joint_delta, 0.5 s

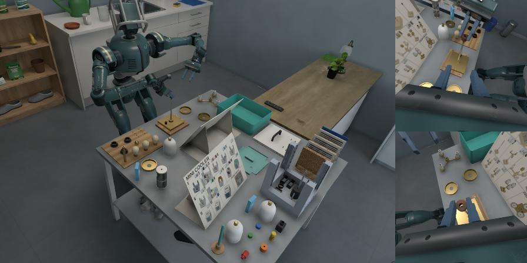R joints 74 40 -70 111 91 -60 167, 441 -3 242, 11 69 -72, 99 -17 -1, 24. L joints 90 73 -84 118 -55 56 -45, 412 166 288, 12 -76 -64, -99 -16 0, 45. Torso joints 367. Base. Camera 1527 -1063 1193, -48 61 -63, 74 67 8

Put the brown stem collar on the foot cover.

R489500495501490509497476 L500501500500500500500500 B500500500
